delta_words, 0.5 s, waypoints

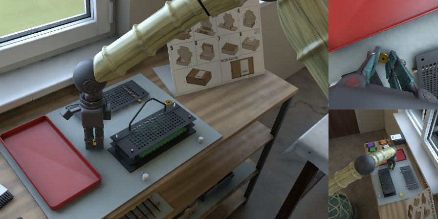R -134 766 709, 1 100 0, -10 0 100, 24. Base. Camera 798, 6 66 75, 100 -9 0

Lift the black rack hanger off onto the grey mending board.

R up 6 tipaway 0 open 16 B500500500
